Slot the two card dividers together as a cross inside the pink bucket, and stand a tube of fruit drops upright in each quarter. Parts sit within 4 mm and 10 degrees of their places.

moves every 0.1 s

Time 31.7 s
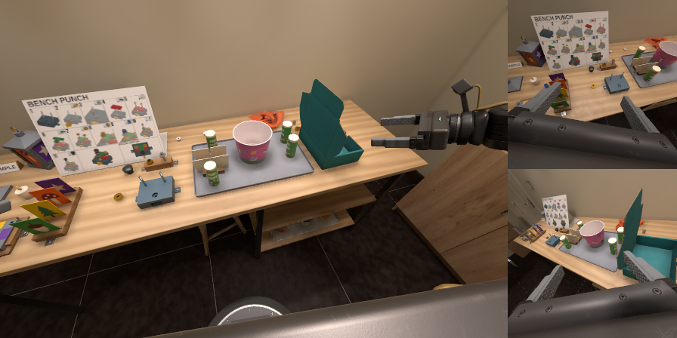C549 R582577352426544551559508580110e656566262 L370575299500557582598515489110e359517183

hold
B501500496
B502500486
B504500472
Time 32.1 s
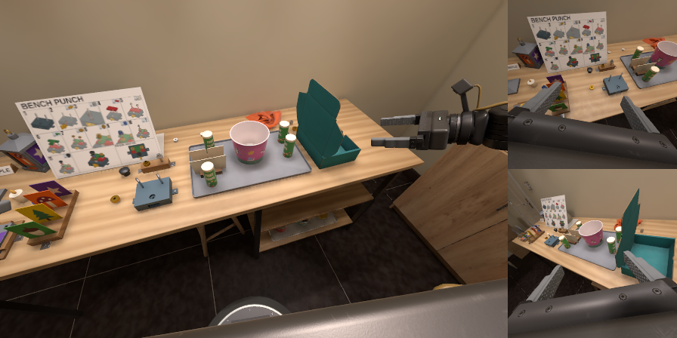C549 R582577353426544551559507580110e656566264 L370575299500557582598515489110e360517181

R501500500 L501500502 B505500459
R502501500 B507500447
B509500438
R501500500 B510499432
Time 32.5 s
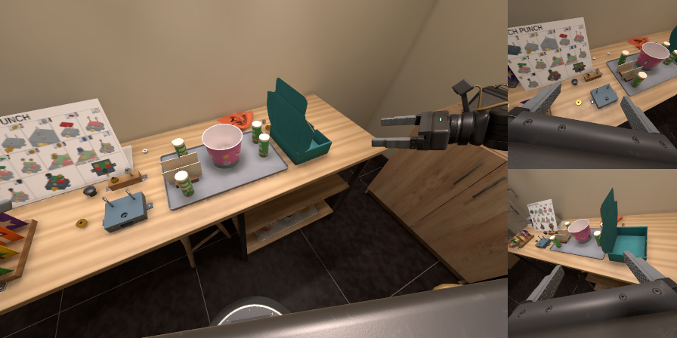C549 R582577352426544551559508580110e655567266 L370575300500557582598515489110e360517179

L501500501 B510499427
R501500500 B510499426
B510499426
B510499431
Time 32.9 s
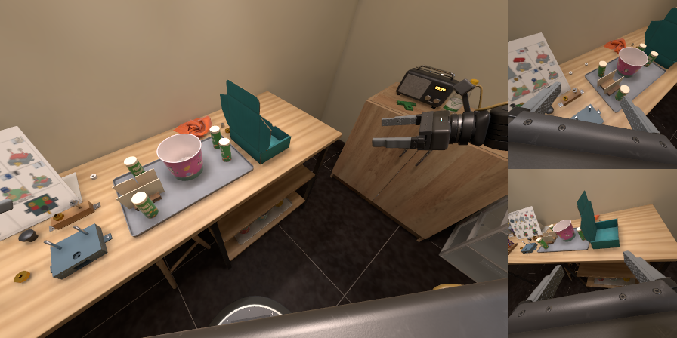C549 R582577352426544551559508580110e655567265 L370575300500558582598515489110e360517179

B509499437
B508500447
L499500499 B506500456
R499499499 B504500468
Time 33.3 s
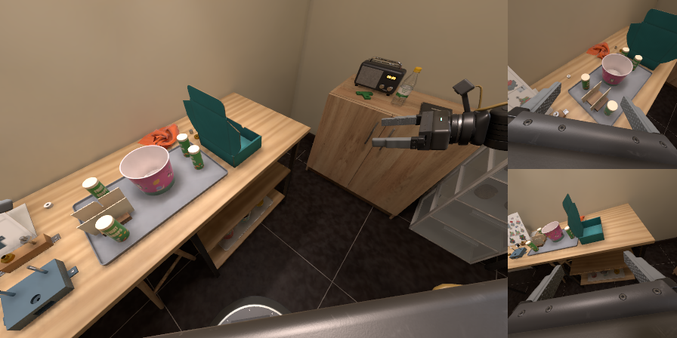C549 R582577352426544551559508580110e656567263 L370575300500558582598515489110e359517181

L499499498 B503500481
R498499500
R498500501 L499500498
hold
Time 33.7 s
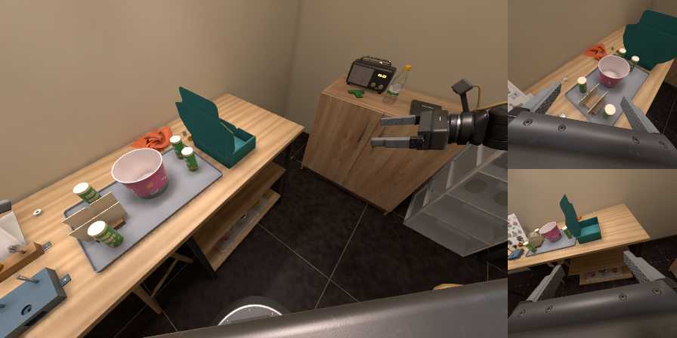C549 R582577352426544551559508580110e656566262 L370575299500557582598515489110e359517183

hold
L500500500
hold
hold
hold
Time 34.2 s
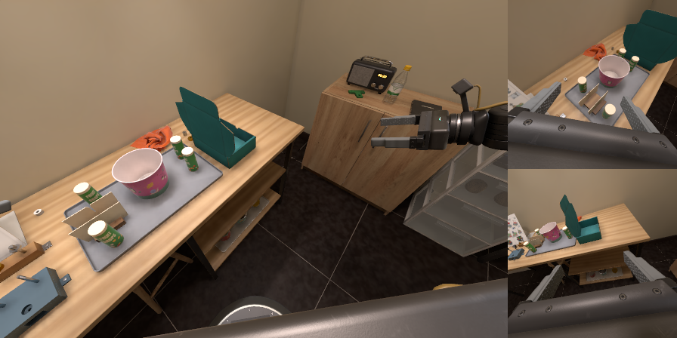C549 R582577352426544551559508580110e656566262 L370575299500557582598515489110e359517183

hold
L497503501
L492509503498500500500e492513503
L486517505496501500500e487523507
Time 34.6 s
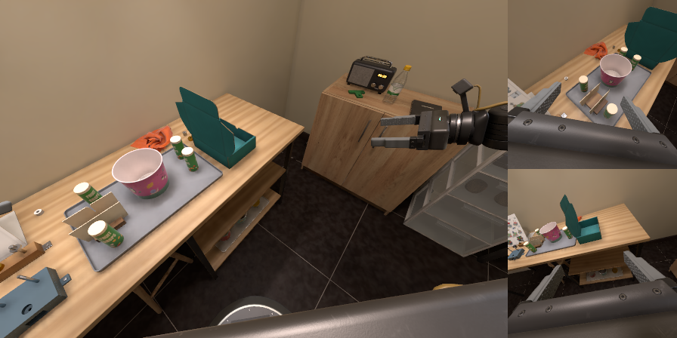C549 R582577352426544551559508580110e656566262 L368577300500559581598515489110e358519184

L482526508495502499500e483531513
L481535512493504499500e479537519
L483541516491506499500e477540529
L487545519488508499500e476543537
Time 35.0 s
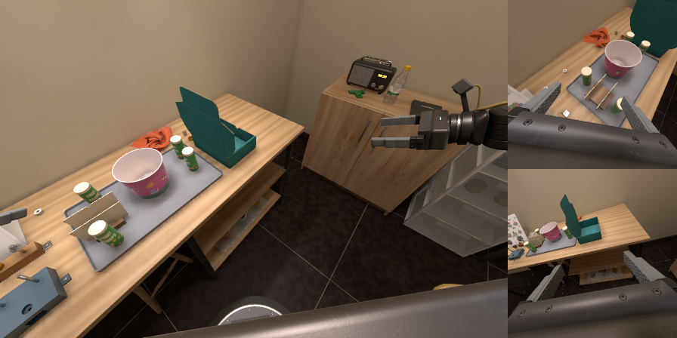C549 R582577352426544551559508580110e656566262 L361592306507567574597512480110e350534191

L492547522486511500500e477542546
L498545524485514501500e480535555
L503539524484515502500e484525560
L506531523484516503500
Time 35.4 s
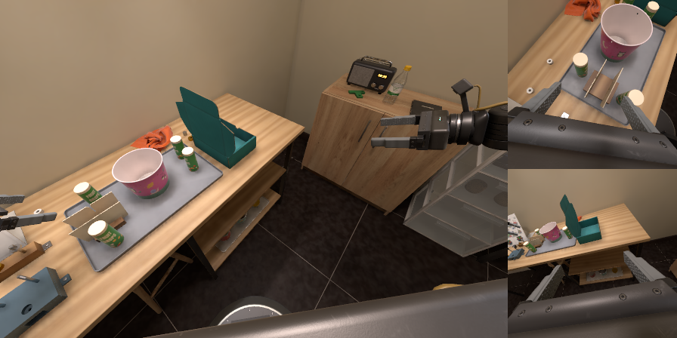C549 R582576352426544551559508580110e656566262 L360610315519582555591507459110e342548213

L507522520484516504500
Re500501500 L505513517485514505500e498500558
L503504514487513505500e502491550
L500497511489511505500e505487544
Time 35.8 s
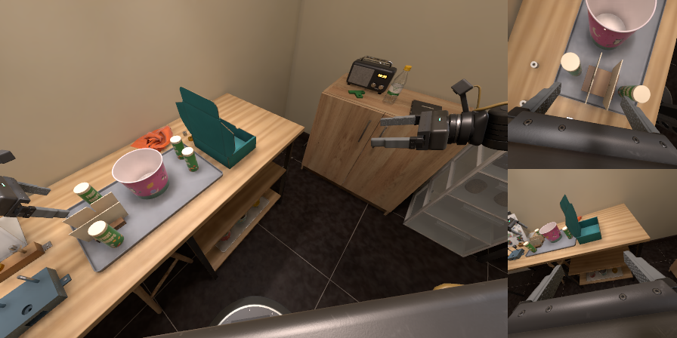C549 R582577352426544551559508580110e656567262 L362615322523592533580502440110e341550236

L500496508491509505500e505488535
L500495505494506504500
L500496503496503502500
hold
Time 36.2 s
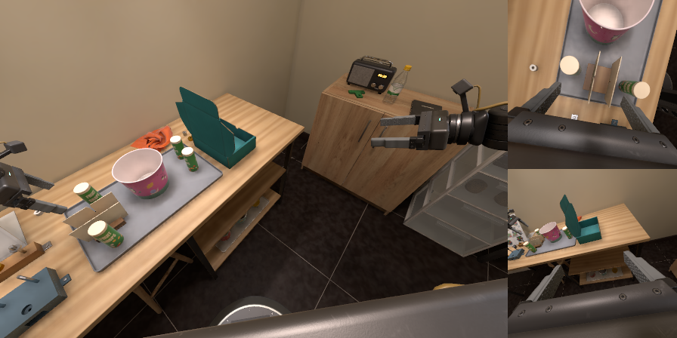C549 R582577352426544551559508580110e656567262 L362613324521595524575500434110e342546247

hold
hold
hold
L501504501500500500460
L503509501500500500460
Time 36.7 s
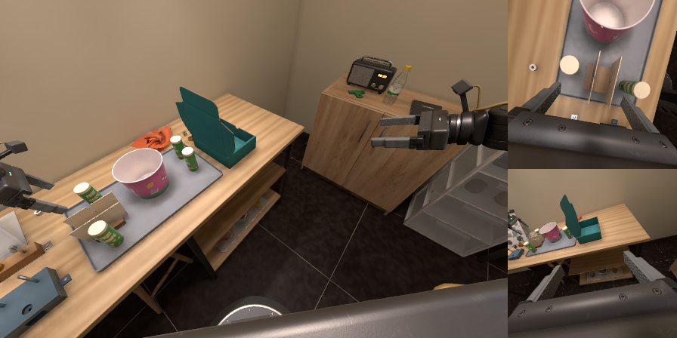C549 R582577352426544551559508580110e656567262 L362613324521595523575500434110e342546248

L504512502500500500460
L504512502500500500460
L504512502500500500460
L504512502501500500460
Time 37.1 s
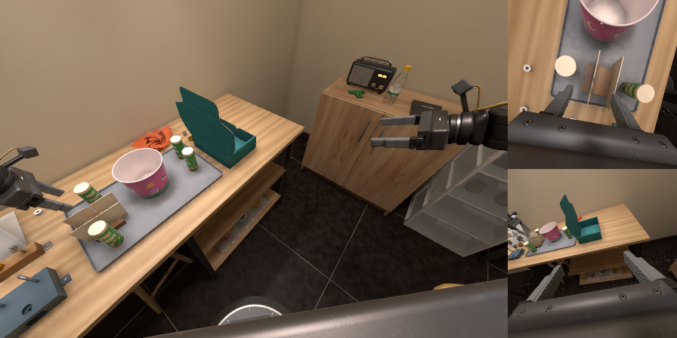C549 R582577352426544551559508580110e656567262 L364619325521595523575500434061e342548249

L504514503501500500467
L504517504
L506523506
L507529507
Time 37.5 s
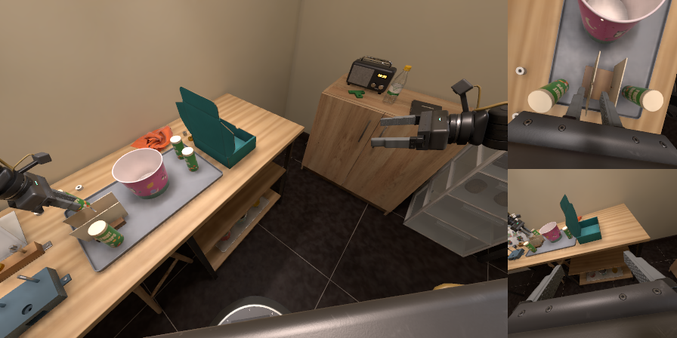C549 R582577352426544551559508580110e656567262 L366626327521595524575500434028e343550251

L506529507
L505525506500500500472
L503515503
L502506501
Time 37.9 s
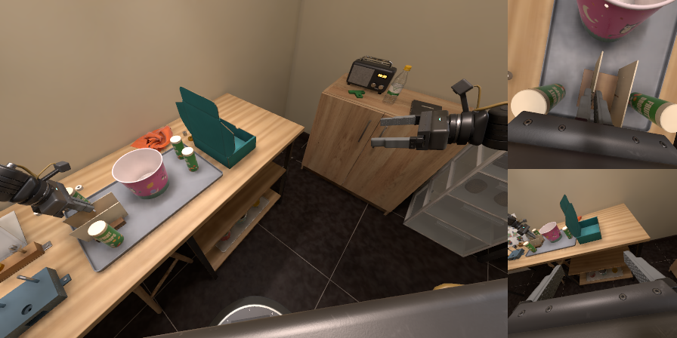C549 R582577352426544551559508580110e656567262 L368636329521595523575500434002e344553254

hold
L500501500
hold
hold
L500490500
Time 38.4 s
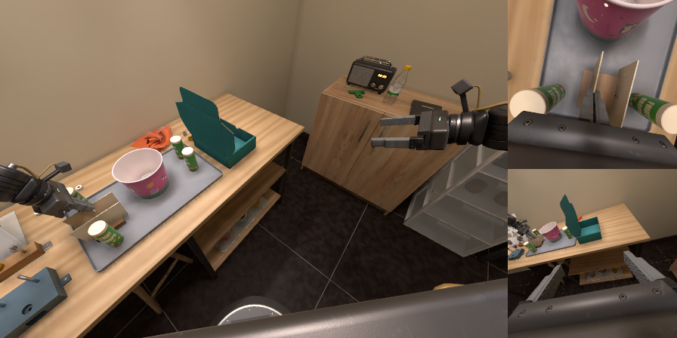C549 R582577352426544551559508580110e656567262 L368636329521595524575500434001e344554255

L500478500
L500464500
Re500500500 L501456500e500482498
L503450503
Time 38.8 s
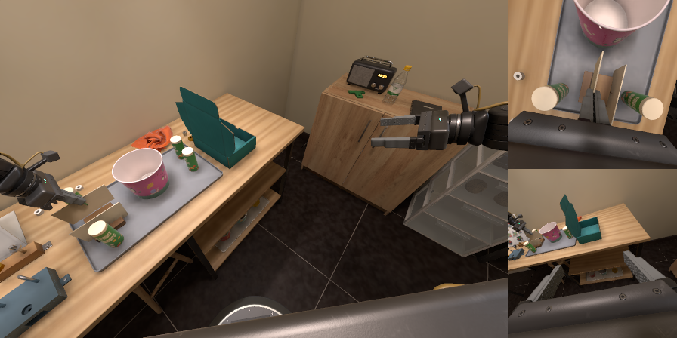C549 R582577352426544551559508580110e656567262 L368623329521595524575500434001e343549253

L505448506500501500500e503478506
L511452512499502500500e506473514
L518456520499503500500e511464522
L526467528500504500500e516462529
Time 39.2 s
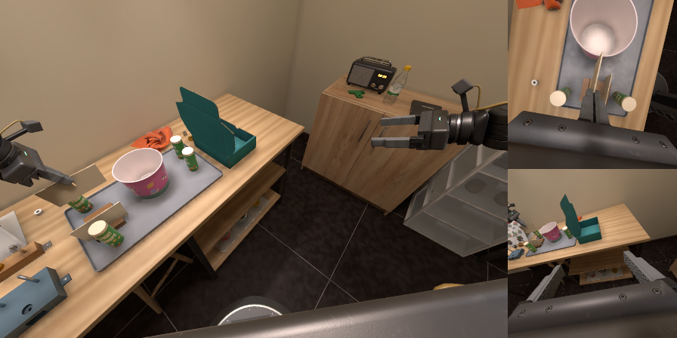C549 R582577353426544551559508580110e656567262 L372603334522595523574500432001e346537259

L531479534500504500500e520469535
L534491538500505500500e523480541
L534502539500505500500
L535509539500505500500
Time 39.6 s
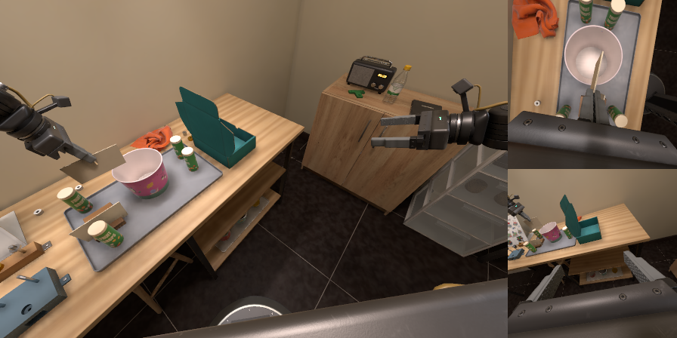C549 R582577352426544551559508580110e656566262 L386598349523595521569500427001e355528275

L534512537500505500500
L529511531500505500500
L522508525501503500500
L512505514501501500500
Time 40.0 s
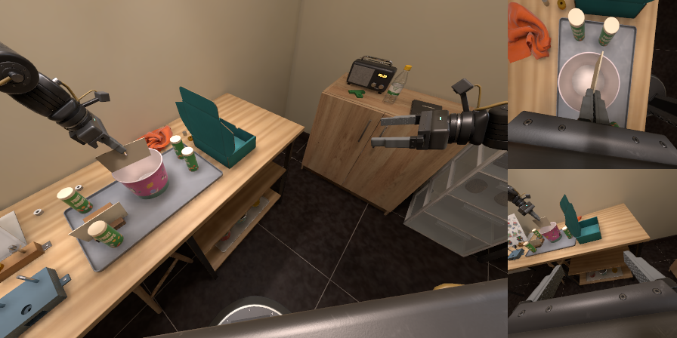C549 R582577352426544551559508580110e656566262 L398602362524595520564500423001e365529289

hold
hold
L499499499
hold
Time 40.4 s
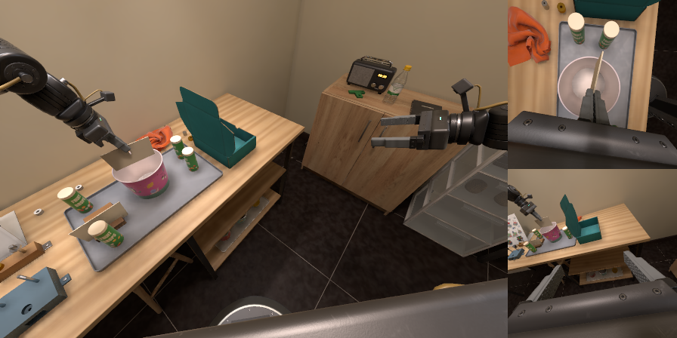C549 R582577352426544551559508580110e656566262 L399603364524595520564500423001e366529290

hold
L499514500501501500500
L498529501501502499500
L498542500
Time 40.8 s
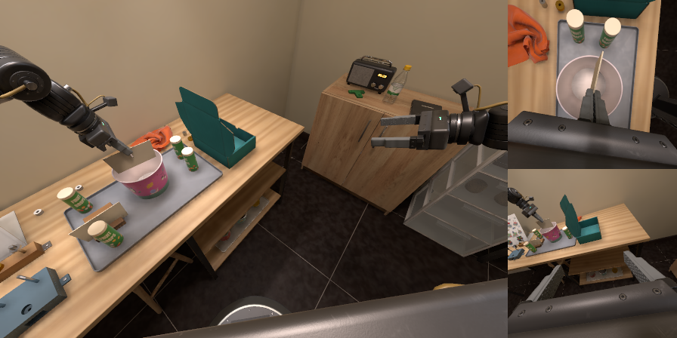C549 R582577353426544551559508580110e656567262 L399608364525595521563500422001e365532291

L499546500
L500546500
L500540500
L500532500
